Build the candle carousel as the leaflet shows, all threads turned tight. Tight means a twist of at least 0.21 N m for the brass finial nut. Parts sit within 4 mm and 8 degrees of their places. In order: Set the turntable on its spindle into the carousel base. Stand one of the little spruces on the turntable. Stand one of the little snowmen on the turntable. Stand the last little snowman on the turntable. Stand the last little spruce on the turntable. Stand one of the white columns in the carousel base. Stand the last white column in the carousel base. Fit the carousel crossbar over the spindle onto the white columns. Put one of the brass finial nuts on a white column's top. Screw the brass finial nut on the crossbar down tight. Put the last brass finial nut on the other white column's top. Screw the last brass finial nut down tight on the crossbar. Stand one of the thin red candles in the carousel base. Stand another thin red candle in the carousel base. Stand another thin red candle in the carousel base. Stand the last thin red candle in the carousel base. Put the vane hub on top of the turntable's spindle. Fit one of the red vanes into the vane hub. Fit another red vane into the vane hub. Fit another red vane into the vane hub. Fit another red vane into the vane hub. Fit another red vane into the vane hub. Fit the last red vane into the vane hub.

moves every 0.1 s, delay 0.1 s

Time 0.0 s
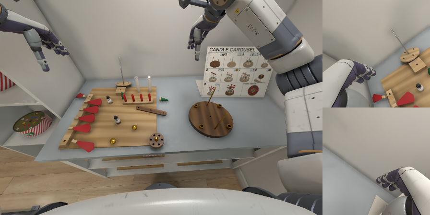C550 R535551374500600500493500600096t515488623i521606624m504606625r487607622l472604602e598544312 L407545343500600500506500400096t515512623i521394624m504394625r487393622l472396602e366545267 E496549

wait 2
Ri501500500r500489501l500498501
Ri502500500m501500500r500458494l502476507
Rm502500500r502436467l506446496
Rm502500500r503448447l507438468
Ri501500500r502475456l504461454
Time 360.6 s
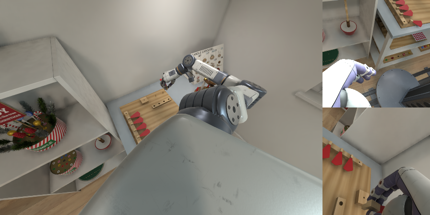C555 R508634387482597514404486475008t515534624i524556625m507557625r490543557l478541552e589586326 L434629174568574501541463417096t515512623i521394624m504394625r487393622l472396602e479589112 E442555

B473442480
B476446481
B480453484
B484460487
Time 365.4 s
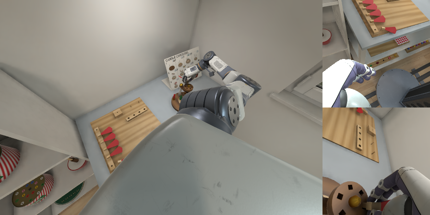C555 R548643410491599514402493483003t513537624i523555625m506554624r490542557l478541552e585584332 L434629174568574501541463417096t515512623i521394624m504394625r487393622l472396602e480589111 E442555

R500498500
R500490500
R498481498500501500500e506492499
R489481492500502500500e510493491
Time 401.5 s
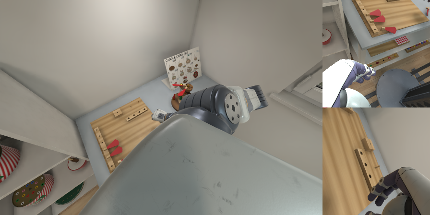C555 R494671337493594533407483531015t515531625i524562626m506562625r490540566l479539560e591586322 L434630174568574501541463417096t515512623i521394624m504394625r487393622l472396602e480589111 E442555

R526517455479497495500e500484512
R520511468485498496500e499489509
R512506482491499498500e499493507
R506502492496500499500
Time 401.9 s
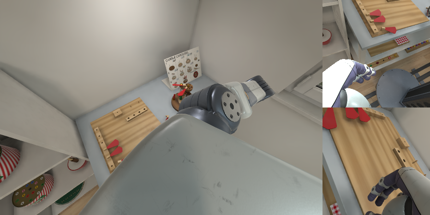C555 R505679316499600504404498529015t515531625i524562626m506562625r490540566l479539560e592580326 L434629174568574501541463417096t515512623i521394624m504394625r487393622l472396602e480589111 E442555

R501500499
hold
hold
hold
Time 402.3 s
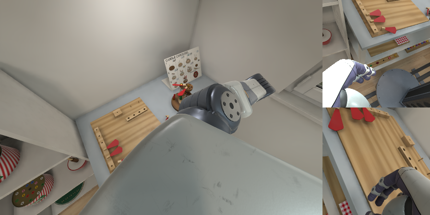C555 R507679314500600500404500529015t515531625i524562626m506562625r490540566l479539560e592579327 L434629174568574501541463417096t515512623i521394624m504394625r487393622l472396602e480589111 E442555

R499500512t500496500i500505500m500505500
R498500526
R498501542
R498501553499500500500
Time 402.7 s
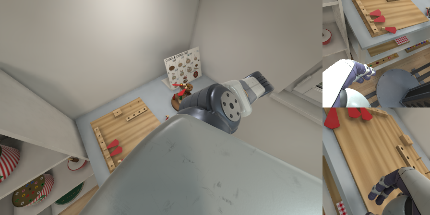C555 R507679319500600500404500529021t515529625i524565626m506565625r490540566l479539560e590577330 L434629174568574501541463417096t515512623i521394624m504394625r487393622l472396602e480589112 E442555

R498500558
R498499557
R498499544
R499499530
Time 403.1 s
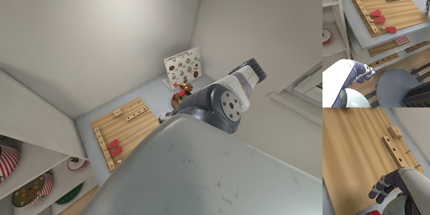C555 R506680341500600499404500529024t515527625i524567626m506567625r490540566l479539560e584570340 L434629174568574501541463417096t515512623i521394624m504394625r487393622l472396602e480588111 E442555

R500500514
R500500505
hold
hold
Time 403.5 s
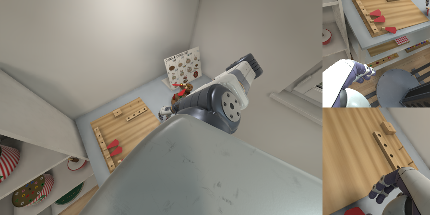C555 R505679349500600499404500529024t515527625i524567626m506567625r490540566l479539560e582568343 L434629174568574501541463417096t515512623i521394624m504394625r487393622l472396602e480589111 E442555

hold
R501510499501500500500
R502520498
R501524498
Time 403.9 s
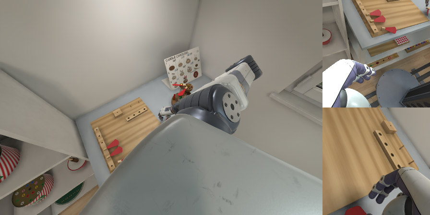C555 R506682349500600500404500529024t515527625i524567626m506567625r490540566l479539560e582570342 L434629174568574501541463417096t515512623i521394624m504394625r487393622l472396602e480588111 E442555

R500521499
R497515500
R494508501
R492503502
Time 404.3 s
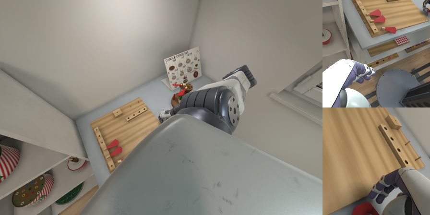C555 R505690349500600500404500529024t515527625i524567626m506567625r490540566l479539560e582578339 L434629174568574501541463417096t515512623i521394624m504394625r487393622l472396602e480589111 E442555

R492502503
R492502503
R491502502
R491502502
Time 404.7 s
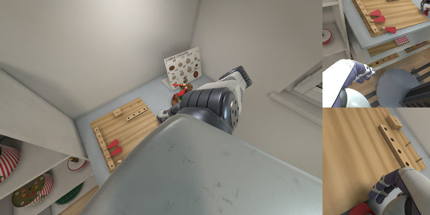C555 R502691350500600500404500529024t515527625i524567626m506567625r490540566l479539560e579580341 L434629174568574501541463417096t515512623i521394624m504394625r487393622l472396602e480589111 E442555

R492502502
R493502503
R493501502
R495495501
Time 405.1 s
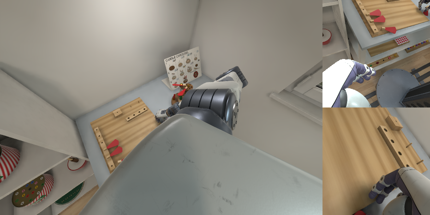C555 R498691351500600500404500529024t515527625i524567626m506567625r490540566l479539560e576581343 L434629174568574501541463417096t515512623i521394624m504394625r487393622l472396602e480589111 E442555

R498489500
R500490500
hold
hold
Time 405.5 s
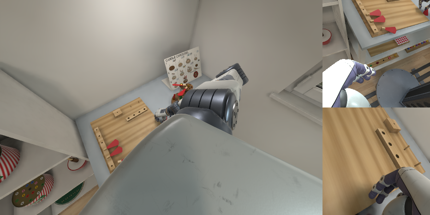C555 R498688351500600500404500529024t515527625i524567626m506567625r490540566l479539560e576579344 L434629174568574501541463417096t515512623i521394624m504394625r487393622l472396602e480589111 E442555

hold
R501496502499509498500
R502492503498519497500e501495501
R502489503497529496500e502496500
R503489504495536496500
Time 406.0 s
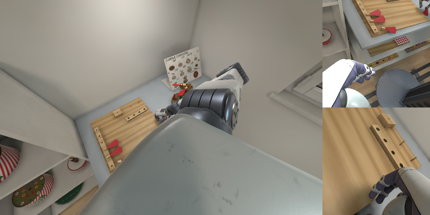C555 R498686351503600498411503545024t515527625i524567626m506567625r490540566l479539560e576578344 L434629174568574501541463417096t515512623i521394624m504394625r487393622l472396602e480588111 E442555

R503490504494539497500
R504491505494539497500
R504492505493539498500
R505493505493539499500
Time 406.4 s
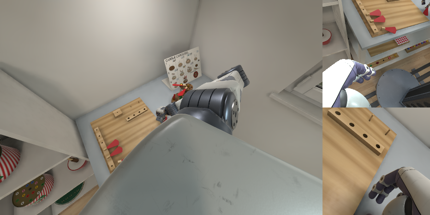C555 R499683353503599489442511581024t515527625i524567626m506567625r490540566l479539560e578580342 L434630174568574501541463417096t515512623i521394624m504394625r487393622l472396602e480589111 E442555

R505494505493540500500e501517490
R506495505493539500500e501517489
R506496505494539501500e500518488
R507496505494539502500
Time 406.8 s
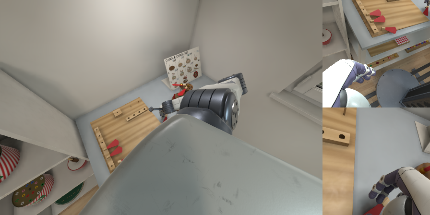C555 R501680355494598479494521598024t515527625i524567626m506567625r490540566l479539560e578587338 L434629174568574501541463417096t515512623i521394624m504394625r487393622l472396602e480589111 E442555

R507497506494539504500
R507498505495539505500
R508499505496539505500
R508500505496539505500e500520480
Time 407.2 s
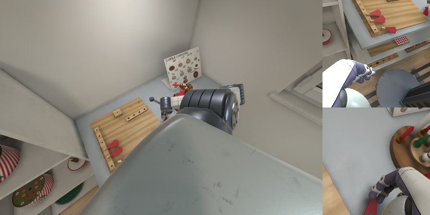C555 R503678357477595479546530584024t515527625i524567626m506567625r490540566l479539560e579595331 L434629174568574501541463417096t515512623i521394624m504394625r487393622l472396602e480589111 E442555

R508501505497539506500e499520479
R507501504498539506500e498521477
R508502504499539507500e497522474
R508502504500539507500e495522473
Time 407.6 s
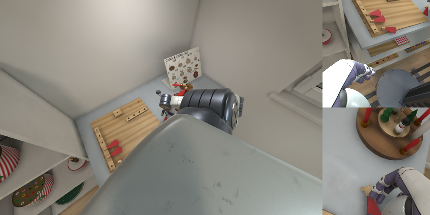C555 R506678359460591492580539546024t515527625i524567626m506567625r490540566l479539560e579603322 L434629174568574501541463417096t515512623i521394624m504394625r487393622l472396602e480589111 E442555

R508502505502539507500e489531462
R508502506502537506500e478541450
R508503505502531505500e473538452
R506502504502522503500e476526466
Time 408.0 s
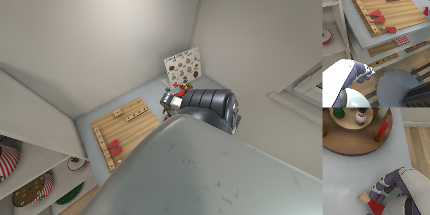C555 R509679363454586520587548493024t515527625i524567626m506567625r490540566l479539560e571620301 L434629174568574501541463417096t515512623i521394624m504394625r487393622l472396602e480589111 E442555

R503501502502512501500e486513483
hold
hold
R500500501
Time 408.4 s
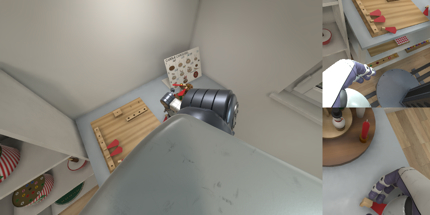C555 R511680364457585529585550481024t515527625i524567626m506567625r490540566l479539560e568623297 L434629174568574501541463417096t515512623i521394624m504394625r487393622l472396602e480589111 E442555

hold
R500505500501497502500e500501493
R501515501503493506500e501503482
R502522501505492507500e501503478
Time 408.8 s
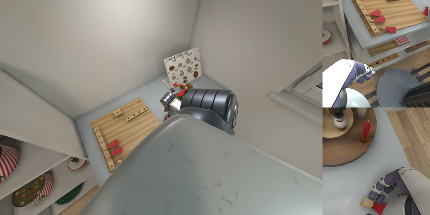C555 R511681364454584528584552484024t515527625i524567626m506567625r490540566l479539560e568624294 L434629174568574501541463417096t515512623i521394624m504394625r487393622l472396602e480589111 E442555

R502525501504494505500
R501523500503496503500
R500518500
R500512500
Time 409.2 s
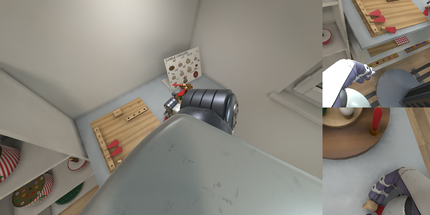C555 R511689364446579528581558493024t515527625i524567626m506567625r490540566l479539560e568624290 L434629174568574501541463417096t515512623i521394624m504394625r487393622l472396602e480589111 E442555

hold
hold
Rt500507500i500494500m500497501
hold
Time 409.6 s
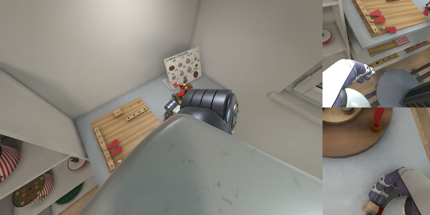C555 R511692365446579529581558494023t515527625i524567626m506565625r490540566l479539560e567624290 L434630174568574501541463417096t515512623i521394624m504394625r487393622l472396602e480589112 E442555

Rt500507500i499493500m500496501
Rt500506500i499493500m500495500
Rt500506500i500493500m500495500
Rt500501499i500498499m500494499
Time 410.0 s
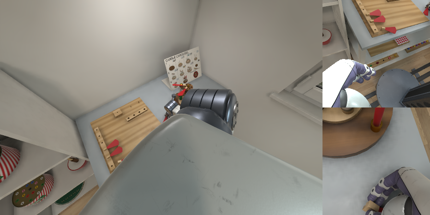C555 R511692364446579529581558493010t515534625i524559626m506560626r490540566l479539560e567624289 L434629174568574501541463417096t515512623i521394624m504394625r487393622l472396602e480589111 E442555

Rt500505498i500496498m500499499
Rt501510497i499495498m500498498r500500499l500500499
Rt501515496i499493498m500497498r500500497l500500497
Rm500495498
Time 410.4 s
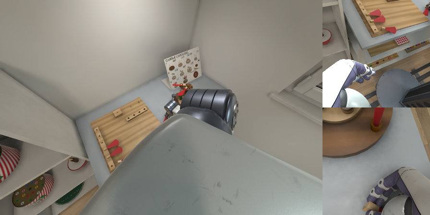C555 R511692364446579529581558493008t515535625i524557626m506559625r490540565l479539559e567624289 L434629174568574501541463417096t515512623i521394624m504394625r487393622l472396602e480589111 E442555

Rr500500497
Rt501512496r500500497l501501498
Rl501501498
Rt502512496r500500497l501501498
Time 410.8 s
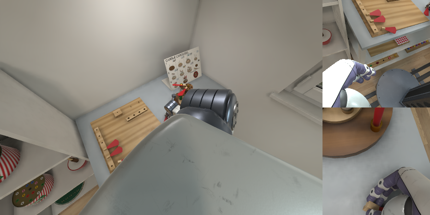C555 R511692364446579529581558493007t515536625i525557626m507559625r490540562l479540556e567624289 L434629174568574501541463417096t515512623i521394624m504394625r487393622l472396602e480589111 E442555

Rr500500497l500500498
hold
R500494500r500501498l500500498
R501484500
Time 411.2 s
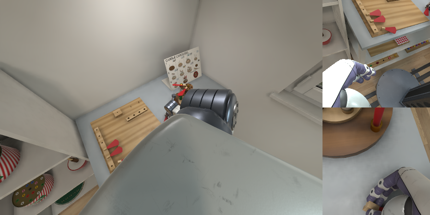C555 R511692364446579529581558493007t515535625i525557626m507559625r491540559l479540554e567624289 L434629174568574501541463417096t515512623i521394624m504394625r487393622l472396602e480589111 E442555

R509473498499499498500e513492502
R522466494498497495500r499501499l500501499e524484502
R535460493497494492500e532477503
R543456494496492489500e534473507
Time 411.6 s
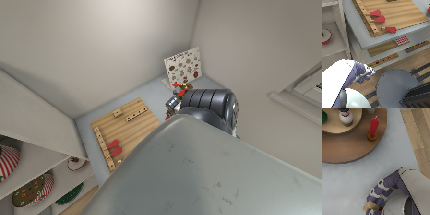C555 R515683363448581527583555494007t515536625i525557626m507559625r490541557l479541552e573621290 L434629174568573501541463417096t515512623i521394624m504394625r487393622l472396602e480589111 E442555

R545453500495490486500r500501499l500501499e533470514
R544452507495489483500e529467522
R541451516496488481500e525466530
R538450523496487481500e520466535
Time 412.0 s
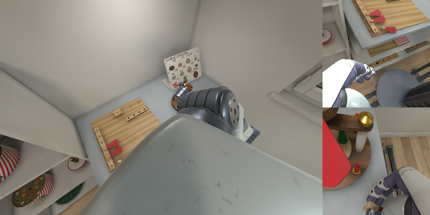C555 R534664362462591516592538503007t515536625i525557626m507559625r490542556l478542551e586609295 L434629174568574501541463417096t515512623i521394624m504394625r487393622l472396602e480589112 E442555

R533451531497488481500e514466539
R527454538498488482500e507467542
R521458544499490483500e502469543
R514463548500491486500e497472542
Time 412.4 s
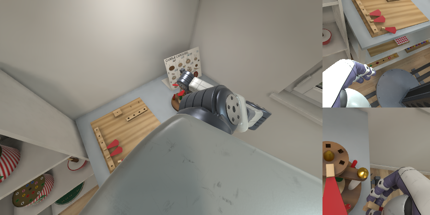C555 R550642376488599507597510521007t515536625i525557626m507559625r490542556l478542551e592592315 L434630174568574501541463417096t515512623i521394624m504394625r487393622l472396602e480589111 E442555

R508472545501493489500e493477536
R504485537501496493500e491483529
R501499525501498496500t503512496r500501500
R500513511
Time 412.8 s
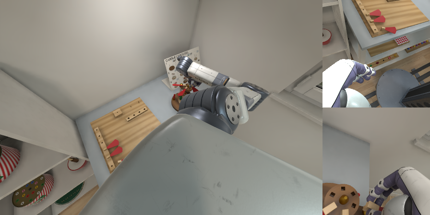C555 R553633392500600506596498529007t515536625i525557626m507559625r490542556l478542551e590585325 L434629174568574501541463417096t515512623i521394624m504394625r487393622l472396602e480589111 E442555

R500515502
R500509499
hold
R500500500
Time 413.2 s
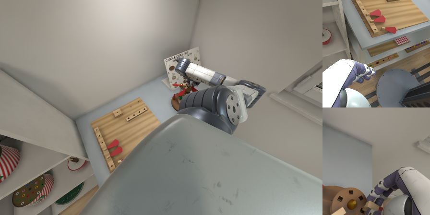C555 R553637395502600507596496529007t516535625i525557626m507558625r490543556l478542551e589585327 L434629174568574501541463417096t515512623i521394624m504394625r487393622l472396602e480589111 E442555

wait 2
R500503499499499498500
R500505499498498497500
R500505500
R500505500
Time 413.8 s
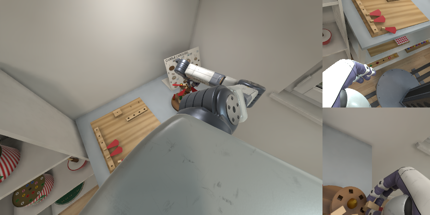C555 R553638394504600506595495531007t516535625i525557626m507558625r490543556l478542551e588585328 L434629174568574501541463417096t515512623i521394624m504394625r487393622l472396602e480589111 E442555

R501505500
R501505499
R500506500
R500506500
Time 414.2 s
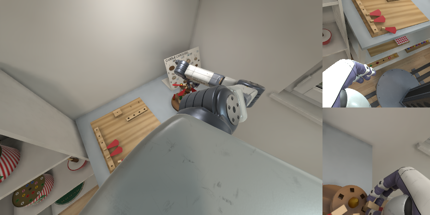C555 R554640394504600505595494531007t516535625i525557626m507558625r490543556l478542551e588585327 L434629174568574501541463417096t515512623i521394624m504394625r487393622l472396602e480589111 E442555

hold
hold
hold
R500503500
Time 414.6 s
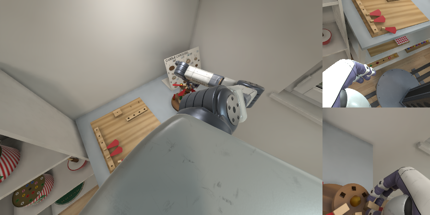C555 R554642394504600505595494531007t516535625i525557626m507558625r490543556l478542551e588586327 L434629174568574501541463417096t515512623i521394624m504394625r487393622l472396602e480589111 E442555

R501507500i498492497
R501506500500500501500
hold
hold
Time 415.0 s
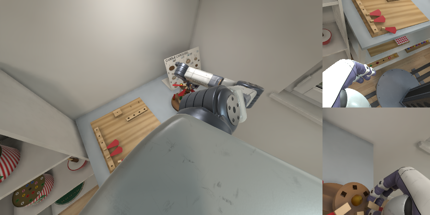C555 R554644394504600505595495531007t516535625i525557626m507558625r490543556l478542551e588586327 L434629174568574501541463417096t515512623i521394624m504394625r487393622l472396602e480589111 E442555

Rt502510497i498495498m499496498
Rt501503499i499498499m500499499
Rt500499500i500501500m500501500
Rt500497500i501503500m500504500
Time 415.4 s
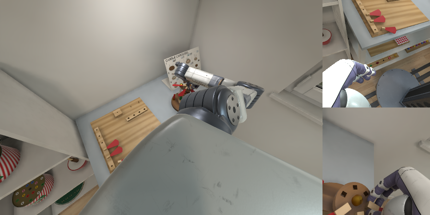C555 R554643394503600505595495531008t516534625i524558626m507558625r490543556l478542551e588587327 L434629174568574501541463417096t515512623i521394624m504394625r487393622l472396602e480589111 E442555

Rt500496500i500504500m500504500
Ri500503500
Rt500498500i500503500m500501500r500499501l500499501
Rt500500499i500501500r500500503l500500503
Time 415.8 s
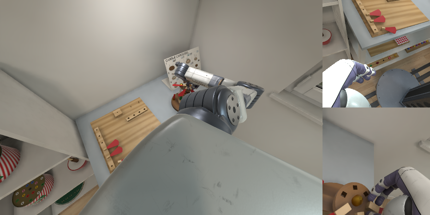C555 R554643394503600505595495531016t516531625i524561626m507562625r490543556l478542551e588587327 L434629174568574501541463417096t515512623i521394624m504394625r487393622l472396602e480589111 E442555

R500498500t500501500r500499504l500499504
R500488500r500498507l501498506e503495500
R499479499t499496500i499504500m500504500e503492502
R491476498501498500500r500499504l500499502
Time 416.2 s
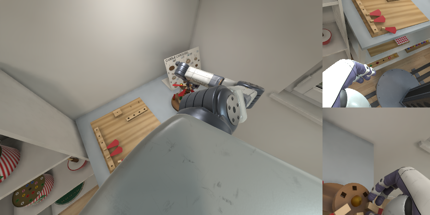C555 R554642394503600505595495531016t516531625i524562626m507562625r490541561l478541555e588586327 L434629174568574501541463417096t515512623i521394624m504394625r487393622l472396602e480589111 E442555

R480480495501497500500r500500502l500500502
R463488489501494500500r500500502
R449496482501492501500e486497520
R440502476501489501500l501499501e484486528
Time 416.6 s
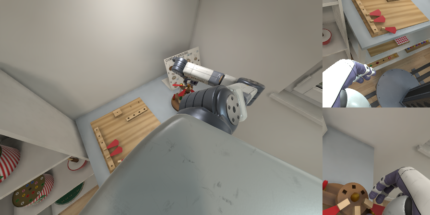C555 R546634392503600507593495535024t515527624i523566626m507566625r490540565l478540559e587584330 L434629174568574501541463417096t515512623i521394624m504394625r487393622l472396602e480589111 E442555

R439504472501486501500e480473536
R445506470501485502500e478473534
R451507470501486502500e476480530
R456508470501486502500e473492524
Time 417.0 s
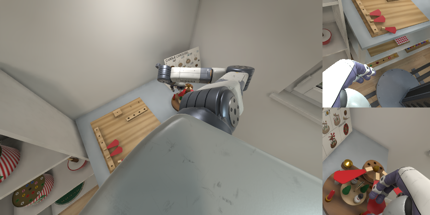C555 R522635381500600510585495552024t515527624i523566626m507566625r490540566l479539560e579576343 L434629174568574501541463417096t515512623i521394624m504394625r487393622l472396602e480589111 E442555

R457509469501485503500e476515512
R457510467500484503500e478537500
R453512462500481503500e475548494
R450512458501479503500e469541497
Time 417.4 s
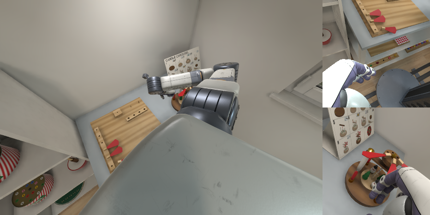C555 R504638368495599511573496568024t515527624i523566626m507566625r490540566l479539560e569581349 L434629174568574501541463417096t515512623i521394624m504394625r487393622l472396602e480588111 E442555

R450514453501478504500e465531501
R451515452501477504500e464525502
R455517450500477504500e465528496
R457517448500477504500e467532489
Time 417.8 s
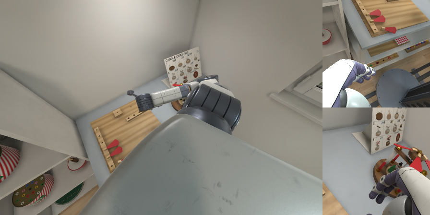C555 R483644350488599510549497587024t515527624i523566626m507566625r490540566l479539560e555595348 L434629174568574501541463417096t515512623i521394624m504394625r487393622l472396602e480589111 E442555

R459518448500478504500e471536481
R460519447500478504500
R462521446499479504500
R463521446499479504500
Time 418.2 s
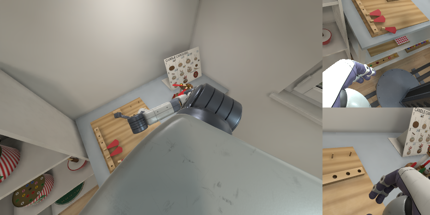C555 R466651328480598505519498598024t515527624i523566626m507566625r490540566l479539560e542610341 L434629174568574501541463417096t515512623i521394624m504394625r487393622l472396602e480589111 E442555

R464522446499480503500e470522479
R466524446499482503500e469520479
R467526446499484503500e470519476
R468528446499485502500e472518473
